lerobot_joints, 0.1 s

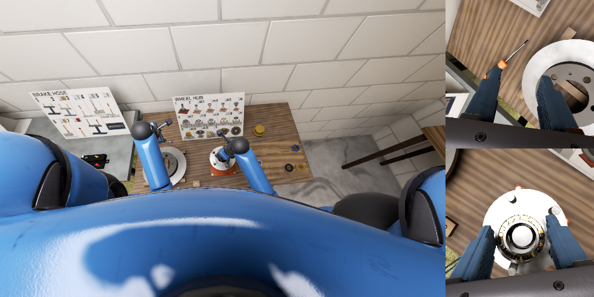R joints -35 -6 117 8 -87 161, 389 35 187, 25 34 -91, 81 -58 0, 61. L joints 21 -8 129 0 -97 100, 426 351 246, 39 16 -91, -77 -48 -41, 44. Torso joints 823. Base. Camera 89 5 917, 40 3 -92, 8 -100 0
{"right_j1.pos": -34.5, "right_j2.pos": -6.3, "right_j3.pos": 116.5, "right_j4.pos": 8.1, "right_j5.pos": -86.7, "right_j6.pos": 161.2, "right_grip.pos": 65, "left_j1.pos": 21.2, "left_j2.pos": -7.9, "left_j3.pos": 129.4, "left_j4.pos": -0.2, "left_j5.pos": -96.7, "left_j6.pos": 99.9, "left_grip.pos": 47, "t1.pos": 822.9, "forward.pos": 0.0, "left.pos": 0.0, "turn_left.pos": 0.0}

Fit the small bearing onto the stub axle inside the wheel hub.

{"right_j1.pos": -34.5, "right_j2.pos": -6.7, "right_j3.pos": 115.8, "right_j4.pos": 8.1, "right_j5.pos": -85.5, "right_j6.pos": 161.0, "right_grip.pos": 55, "left_j1.pos": 21.2, "left_j2.pos": -7.9, "left_j3.pos": 129.4, "left_j4.pos": -0.2, "left_j5.pos": -96.7, "left_j6.pos": 99.9, "left_grip.pos": 47, "t1.pos": 823.0, "forward.pos": 0.0, "left.pos": 0.1, "turn_left.pos": 0.0}
